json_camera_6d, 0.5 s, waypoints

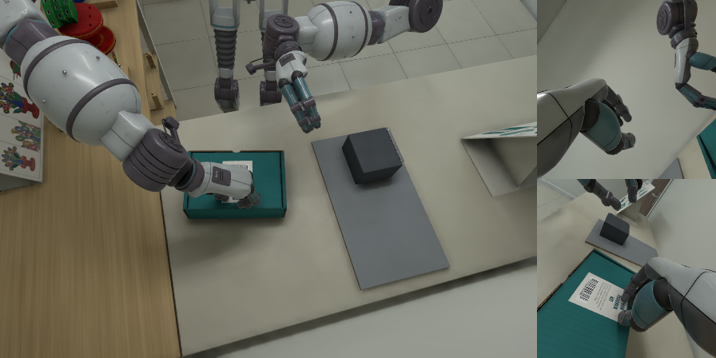R -84 41 761, -4 39 92, 100 5 3, 19, tips 21 39 153, 30 77 155, 6 78 154. L 87 -124 708, 40 91 10, 10 -15 98, 25, tips 21 -36 153, 30 -81 155, 6 -81 154. Base. Camera 1633, 4 -40 -92
{"right": {"position": [-0.084, 0.041, 0.761], "rotation": [0.034, -0.918, 0.395, 0.999, 0.048, 0.025], "gripper": 0.019, "thumb": [0.021, 0.039, 0.153], "index": [0.030, 0.077, 0.155], "middle": [0.006, 0.078, 0.154]}, "left": {"position": [0.087, -0.124, 0.708], "rotation": [-0.912, 0.382, 0.151, 0.100, -0.150, 0.984], "gripper": 0.025, "thumb": [0.021, -0.036, 0.153], "index": [0.030, -0.081, 0.155], "middle": [0.006, -0.081, 0.154]}, "base": [0.000, 0.000, 0.000]}

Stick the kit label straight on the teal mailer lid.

{"right": {"position": [-0.080, 0.000, 0.767], "rotation": [0.043, -0.917, 0.396, 0.998, 0.055, 0.017], "gripper": 0.019, "thumb": [0.021, 0.038, 0.154], "index": [0.030, 0.077, 0.155], "middle": [0.006, 0.078, 0.155]}, "left": {"position": [0.086, -0.123, 0.708], "rotation": [-0.912, 0.379, 0.156, 0.099, -0.166, 0.981], "gripper": 0.024, "thumb": [0.020, -0.036, 0.153], "index": [0.030, -0.081, 0.154], "middle": [0.006, -0.080, 0.154]}, "base": [0.000, 0.000, 0.000]}
